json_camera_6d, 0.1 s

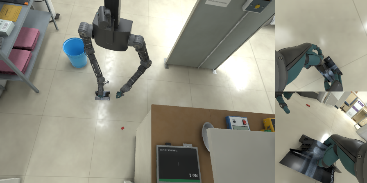R -438 43 2007, -16 41 90, -1 91 -42, 30, tips 15 23 125, 21 67 125, 4 68 125, -12 62 122. L -274 41 1923, -94 15 29, -33 -38 -87, 0, tips 33 -78 94, 28 -110 121, 6 -40 64, -10 -37 59. Base. Camera 1910, 15 -41 -90
{"right": {"position": [-0.438, 0.043, 2.007], "rotation": [0.987, 0.078, 0.139, -0.014, 0.909, -0.416], "gripper": 0.030, "thumb": [0.015, 0.023, 0.125], "index": [0.021, 0.067, 0.125], "middle": [0.004, 0.068, 0.125], "ring": [-0.012, 0.062, 0.122]}, "left": {"position": [-0.274, 0.041, 1.923], "rotation": [0.017, 0.915, -0.404, -0.328, -0.377, -0.867], "gripper": 0.000, "thumb": [0.033, -0.078, 0.094], "index": [0.028, -0.110, 0.121], "middle": [0.006, -0.040, 0.064], "ring": [-0.010, -0.037, 0.059]}, "base": [0.000, 0.000, 0.000]}

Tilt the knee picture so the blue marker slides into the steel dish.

{"right": {"position": [-0.438, 0.043, 2.005], "rotation": [0.987, 0.078, 0.138, -0.014, 0.910, -0.415], "gripper": 0.015, "thumb": [0.015, 0.029, 0.123], "index": [0.021, 0.063, 0.124], "middle": [0.004, 0.065, 0.124], "ring": [-0.012, 0.062, 0.121]}, "left": {"position": [-0.274, 0.041, 1.923], "rotation": [0.017, 0.915, -0.404, -0.328, -0.377, -0.866], "gripper": 0.000, "thumb": [0.032, -0.079, 0.095], "index": [0.029, -0.110, 0.121], "middle": [0.005, -0.039, 0.064], "ring": [-0.010, -0.037, 0.059]}, "base": [0.000, 0.000, 0.000]}
